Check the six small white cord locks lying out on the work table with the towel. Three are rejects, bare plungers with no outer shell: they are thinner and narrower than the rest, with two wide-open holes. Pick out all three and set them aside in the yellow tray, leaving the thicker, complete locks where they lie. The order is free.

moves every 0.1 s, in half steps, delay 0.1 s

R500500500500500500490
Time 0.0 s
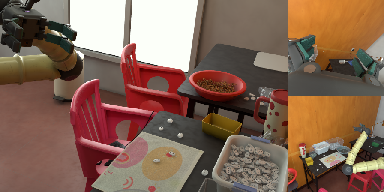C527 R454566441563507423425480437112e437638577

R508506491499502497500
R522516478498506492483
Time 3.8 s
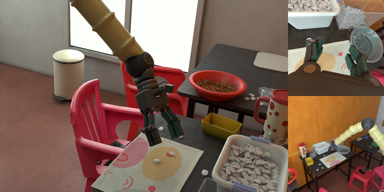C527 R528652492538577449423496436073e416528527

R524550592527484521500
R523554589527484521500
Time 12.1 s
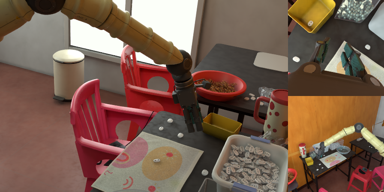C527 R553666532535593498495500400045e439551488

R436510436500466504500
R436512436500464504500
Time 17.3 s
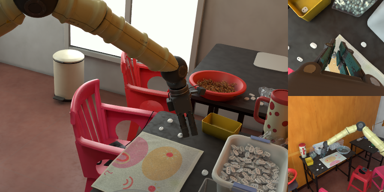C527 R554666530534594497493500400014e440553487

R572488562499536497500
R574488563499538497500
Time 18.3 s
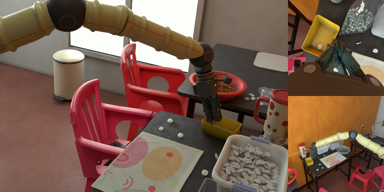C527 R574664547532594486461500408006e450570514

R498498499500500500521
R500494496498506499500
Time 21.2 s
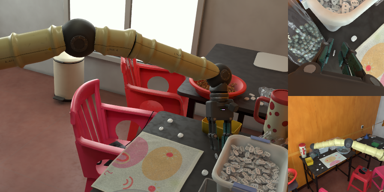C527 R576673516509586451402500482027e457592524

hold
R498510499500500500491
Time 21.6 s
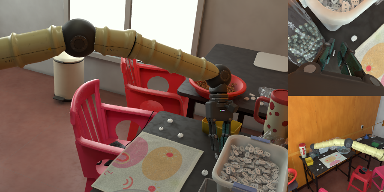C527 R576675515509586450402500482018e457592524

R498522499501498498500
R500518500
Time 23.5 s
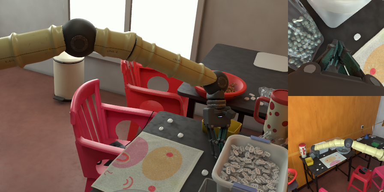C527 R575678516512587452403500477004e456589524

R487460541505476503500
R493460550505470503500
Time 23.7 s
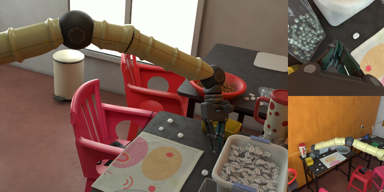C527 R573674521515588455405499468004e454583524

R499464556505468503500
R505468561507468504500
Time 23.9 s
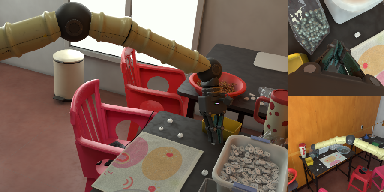C527 R573670527519589458410499457004e452579525

R508472563507466504500
R512478561507466504500
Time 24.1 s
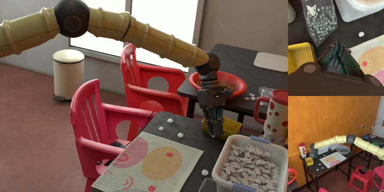C527 R574667534522590463416499446004e451577525

R516482563505466503500
R522486565505466503500
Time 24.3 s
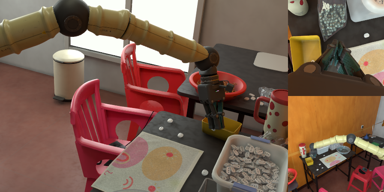C527 R577664542526591469425498433004e451577526

R526490565507468504500
R529494560507470504500
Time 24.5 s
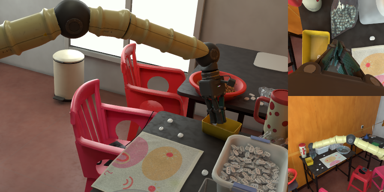C527 R579664547527592473432498427004e452581527

R531498554506474501500
R526502542504480500500
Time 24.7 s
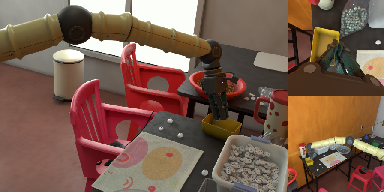C527 R582663553529593477439499420004e454586528

R518504528502486501500
R512504514
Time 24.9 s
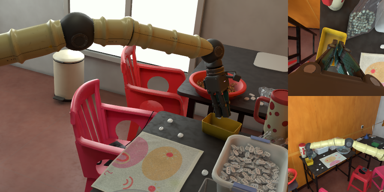C527 R584664556529593480444500417004e455591529

R506502506501498498500
R501500503501498498500
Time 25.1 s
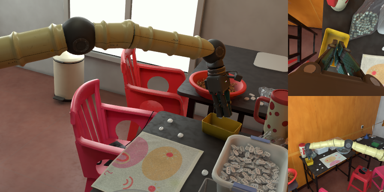C527 R585664557530593480445500417004e455593530

hold
hold
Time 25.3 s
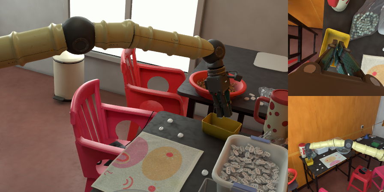C527 R585664557530593481445500416004e455592530

hold
R490514497
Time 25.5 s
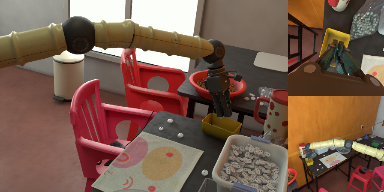C527 R585664557530593481445500416004e455592530

R482530491
R485548493500498500500
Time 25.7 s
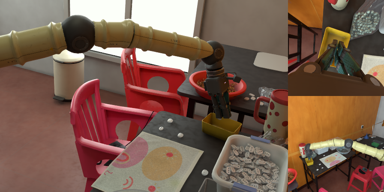C527 R583668556530593480445500416004e455589528

R494556499
R499554502499500502500
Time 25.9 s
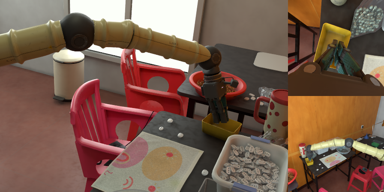C527 R583676556530593481446500416004e455591528

R500538500
R500518500
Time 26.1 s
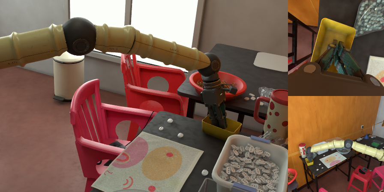C527 R583678556530593480446500416004e456594529

R499508502501500498510
R499502502500500500507
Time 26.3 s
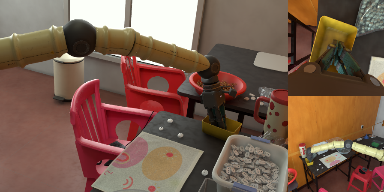C527 R583679556530593481446500416004e456594529

hold
hold
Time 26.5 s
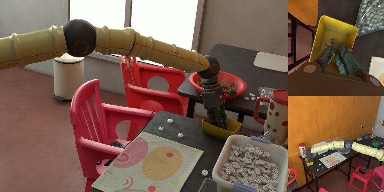C527 R583680556530593480446500416016e456594529

hold
hold
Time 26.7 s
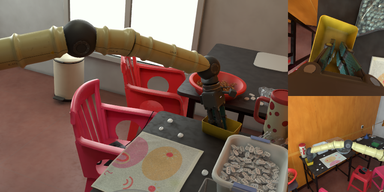C527 R583680556530593480446500416016e456594529

hold
hold
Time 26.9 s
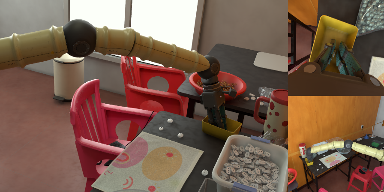C527 R583680556530593480446500416013e456594529

hold
hold
R500478500
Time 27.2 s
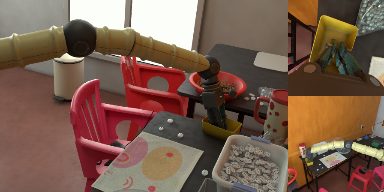C527 R583680556530593480446500416013e456594529

R497454501
R486432501
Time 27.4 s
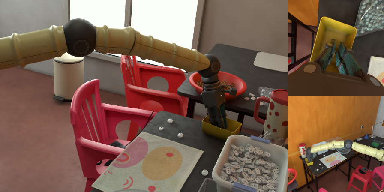C527 R583675556530593480446500416013e455592529

R471432501500498500500
R444450499500494500500
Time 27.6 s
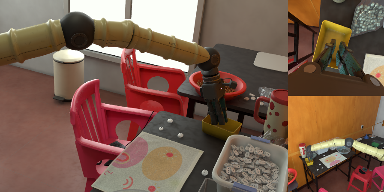C527 R580668556530593481446500416013e453584527

R417476499500492500532e459382468
R398492499500492500500
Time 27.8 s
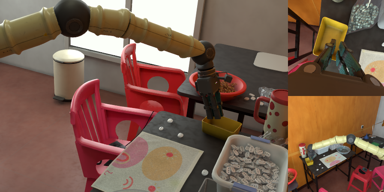C527 R572665556531593481449500414019e449571524

R392502500501492503500
R392512500501490503500
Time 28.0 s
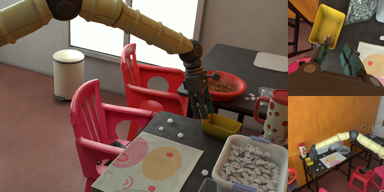C527 R557666556532593483452500412045e443559522

R395518500501490503500
R402522499499492502500
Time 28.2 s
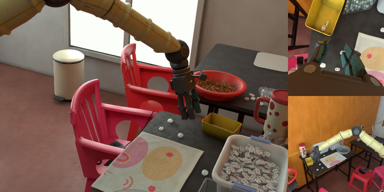C527 R549667556533593484455501411045e438551521

R416526500499494502500
R435528503501494503500
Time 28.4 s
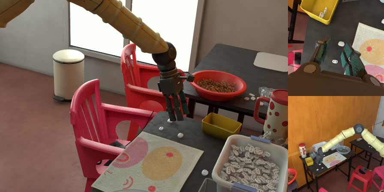C527 R539670556533593485457500410045e434545522

R458526500501496503500
R479516499
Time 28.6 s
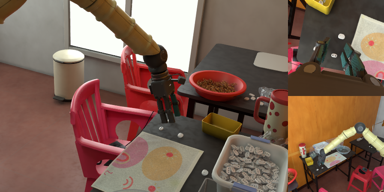C527 R535673556533593486459501409045e432544522

R490510501
hold
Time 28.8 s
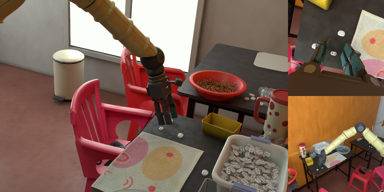C527 R533674556533593486459500409045e432544523

hold
R500500500
hold
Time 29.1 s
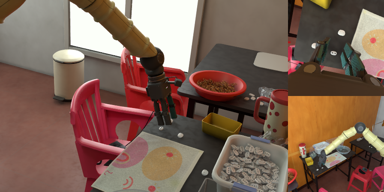C527 R533674556532594486459500409045e432544522

hold
R498510499500498500485
R498522499500496500500
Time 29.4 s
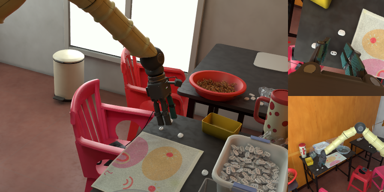C527 R533674556532594486459500409045e432544522

R498530499500496500500
R498528499500496500500
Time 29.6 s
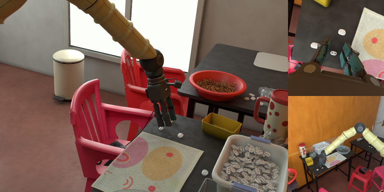C527 R533677556532594486461500408030e433545523

R497522501
R499514502500498500500
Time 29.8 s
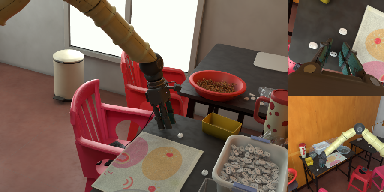C527 R533680556533594487462500408030e434547523

R499508502
R500504500
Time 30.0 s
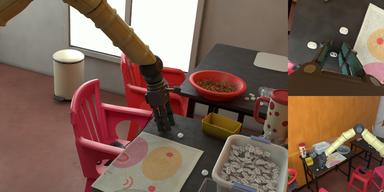C527 R533682556533594487462500407030e435547523

R498502499500500500490
R498502499500500500490
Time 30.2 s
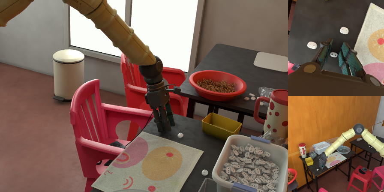C527 R533682556533594487462500407028e435547523

R500504500500500500490
R500502500500500500492
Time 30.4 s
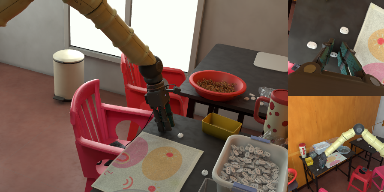C527 R533682556533594487462500407022e435547523

hold
hold
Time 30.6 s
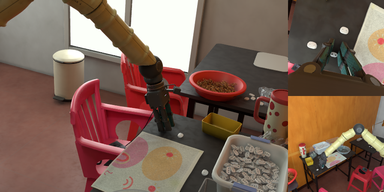C527 R533682556533594487463500407022e435547523

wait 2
R507486500500502500500
R519470500500504500500
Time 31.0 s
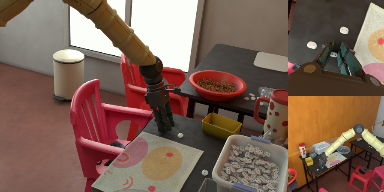C527 R533682556532594487462500407022e435547523

R539454501500506500500
R561450500498506499500
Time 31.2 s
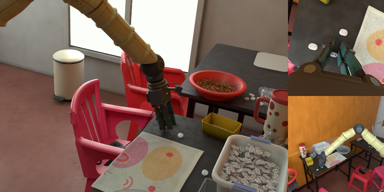C527 R536678556532594486461500408022e435547521

R582456500498508499500
R595462501500510500500
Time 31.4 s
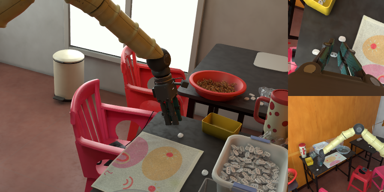C527 R546671556532594485457499410022e438551520

R602468501501510498500
R605474500499508497500
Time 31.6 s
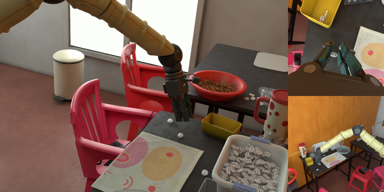C527 R554668556531594484455499411022e443558520

R604480502499508497500
R606486503499510497500
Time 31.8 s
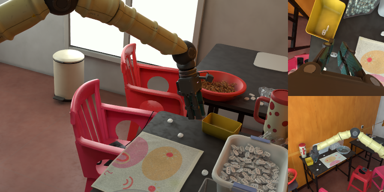C527 R568665556530594482451499413022e448567522

R595492501499508497500
R583498501499506497500
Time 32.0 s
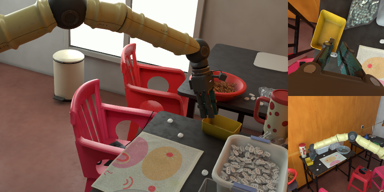C527 R576664556529594482449499414022e453580525

R563500501499504497500
R543504503499504497500
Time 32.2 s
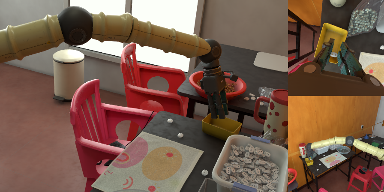C527 R584664556529594481447499415022e456594528

R524504503
R511502502
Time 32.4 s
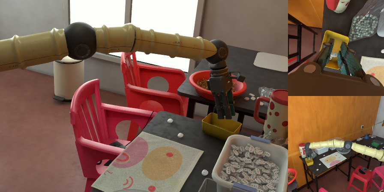C527 R588664556529594481446500416022e457602531

hold
hold
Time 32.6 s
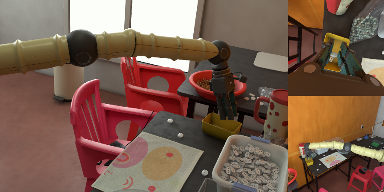C527 R589665556529594480446500416022e457603531

hold
hold
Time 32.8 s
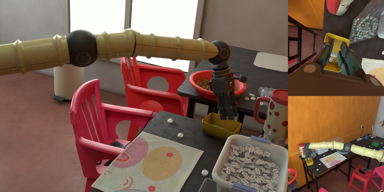C527 R589665556530593480446500416022e457603531

hold
R500516500
R500538500501500498500
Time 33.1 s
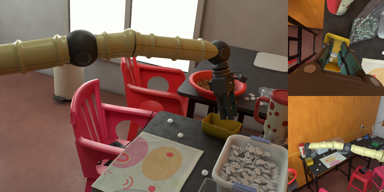C527 R589665556530593480446500416022e457604531

R500556500
R500558500
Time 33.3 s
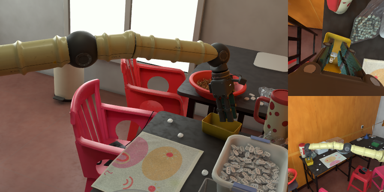C527 R589670556530593481446500416022e458604531

R499550502
R499534502
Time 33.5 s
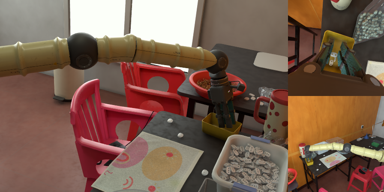C527 R589676556530593481446500416022e458607531

R499516502
R500506500500500500510
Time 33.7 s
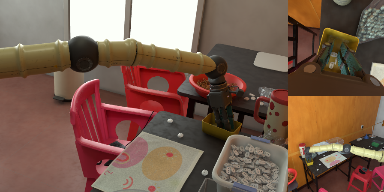C527 R589680556530593481446500416022e458608531

R500504500500500500505
hold
